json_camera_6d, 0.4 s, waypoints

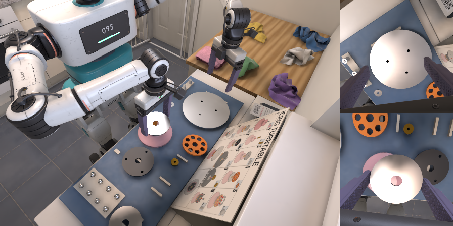R -50 33 720, -4 63 78, -65 58 -50, 103. L 206 -140 838, -4 62 78, 49 69 -52, 112. Base. Camera 746, 4 -62 -78
{"right": {"position": [-0.050, 0.033, 0.720], "rotation": [0.759, 0.525, -0.384, -0.649, 0.575, -0.498], "gripper": 0.103}, "left": {"position": [0.206, -0.140, 0.838], "rotation": [0.869, -0.365, 0.335, 0.494, 0.694, -0.524], "gripper": 0.112}, "base": [0.000, 0.000, 0.000]}

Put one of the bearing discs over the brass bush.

{"right": {"position": [-0.057, -0.003, 0.752], "rotation": [0.759, 0.530, -0.378, -0.650, 0.584, -0.486], "gripper": 0.092}, "left": {"position": [0.205, -0.140, 0.837], "rotation": [0.869, -0.365, 0.335, 0.494, 0.693, -0.525], "gripper": 0.112}, "base": [0.000, 0.000, 0.000]}
